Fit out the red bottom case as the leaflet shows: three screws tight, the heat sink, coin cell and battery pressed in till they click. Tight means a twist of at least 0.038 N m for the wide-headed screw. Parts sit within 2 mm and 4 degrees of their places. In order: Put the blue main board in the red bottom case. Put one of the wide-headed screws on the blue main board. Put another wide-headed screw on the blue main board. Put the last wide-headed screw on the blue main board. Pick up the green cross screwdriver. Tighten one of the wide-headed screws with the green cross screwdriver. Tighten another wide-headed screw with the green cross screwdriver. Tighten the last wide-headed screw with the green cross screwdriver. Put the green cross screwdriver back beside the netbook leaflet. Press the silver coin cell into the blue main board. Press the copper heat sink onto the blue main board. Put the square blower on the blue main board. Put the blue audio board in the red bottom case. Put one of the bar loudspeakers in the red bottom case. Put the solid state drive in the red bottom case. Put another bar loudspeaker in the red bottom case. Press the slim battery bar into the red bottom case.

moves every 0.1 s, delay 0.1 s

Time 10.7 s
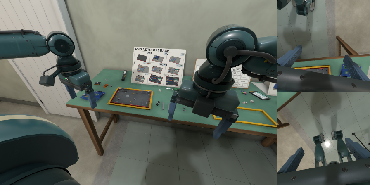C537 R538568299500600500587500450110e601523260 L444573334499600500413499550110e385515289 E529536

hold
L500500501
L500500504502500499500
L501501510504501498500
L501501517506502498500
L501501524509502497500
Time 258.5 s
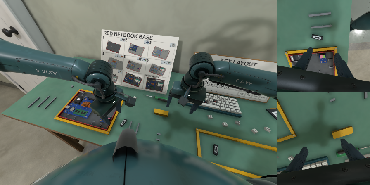C549 R547602316499600500410499543087e616553286 L475602307499600499443499418057e406524298 E495548

R562500504500536500500 L507517502
R562500504500536500500 L502511500500500499500
R562500503499536500500
R562500504500537500500
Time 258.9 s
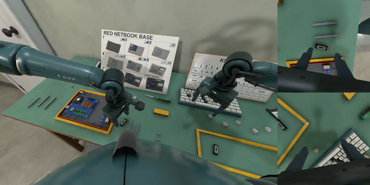C548 R574602317499600500445499584087e629546265 L480609308500600500443500418057e411527302 E495548

R562500504500537500500
R562500504500536500500
R561500504500536500500
R562499503500536500500
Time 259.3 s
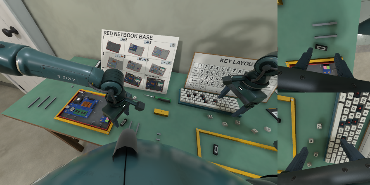C548 R601602319499600500497500600087e632539250 L481609307500600500443500418057e411527302 E495548

R562500503500536499500
R562500504500536499500
R562500504500536500500
R562500504500536500500
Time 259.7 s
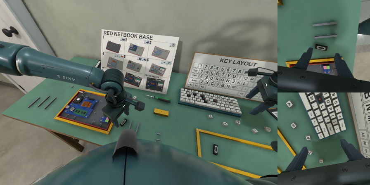C548 R628602320500600501550500587087e633536245 L481609308500600500443500418057e411527302 E495548

R561500504500536500500
R561501504500536500500
R560501504499536500500
R552505504499532500500
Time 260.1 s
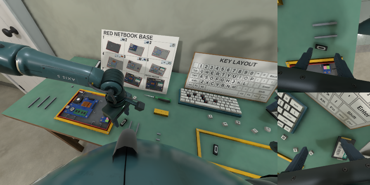C548 R656602321500600501588500548087e633539249 L481609308500600500443500418057e411527302 E495548

R541510504500526500500
R524516502500515499500
R510517502e497503511
R502512501
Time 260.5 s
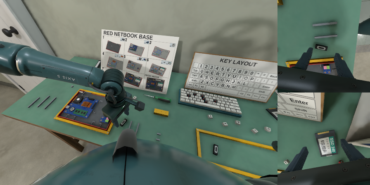C549 R673606321499600500599501511087e630544260 L480609307500600500443500418057e411527302 E495548

hold
hold
R500500501
hold
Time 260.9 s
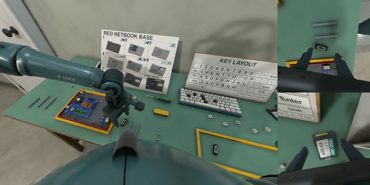C548 R674609321500600500599500511087e630545261 L480609308500600500443500418057e411528302 E495548

hold
L501507503
L502515505
L501519504
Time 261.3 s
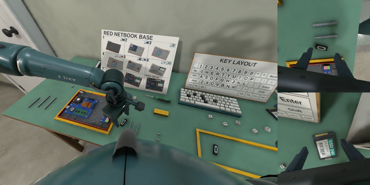C548 R674609322500600500599500511087e630545262 L481610308500600500443500418057e411528302 E495548

L501519503
L500518502
L500514501
L500508500
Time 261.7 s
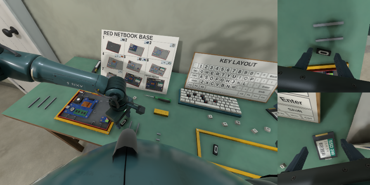C548 R674609322500600500599500511087e630545262 L481618309500600500443500418057e413533303 E495548

hold
hold
L500500500
L500500500500501500494
hold
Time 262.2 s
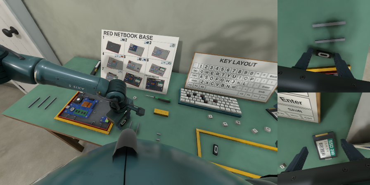C548 R674609322500600500599500511087e630545262 L481620309500600500443500418057e414535304 E495548

hold
L500500500500500500494
hold
L500500500500500500494
